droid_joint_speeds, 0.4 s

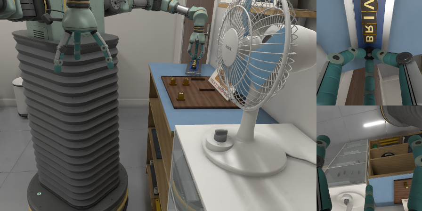R joints 99 54 -80 125 -120 126 119, 384 -240 199, 0 0 -100, 0 100 0, 142, tips 0 -82 147, 71 41 147, -71 41 147. L joints 13 94 -26 84 -112 92 -162, 332 650 56, 0 0 -100, -60 -80 0, 14, tips 0 14 144, 13 -8 145, -14 -7 145. Torso joints 359. Base. Camera 950 -710 391, -49 77 -41, 83 55 5

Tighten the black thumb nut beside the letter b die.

[0.00, 0.01, 0.00, 0.01, 0.00, 0.00, 0.00, 0.00, 0.000, 0.000, 0.000, 0.000, 0.000, 0.000, 0.000, 0.000, 0.000, 0.08, 0.02, -0.05, 0.01, -0.01, 0.04, 2.23, 0.83, 0.000, 0.028, 0.009, 0.035, -0.019, 0.016, -0.034, -0.019, 0.016, 0.000, 0.000, 0.000, 0.000]
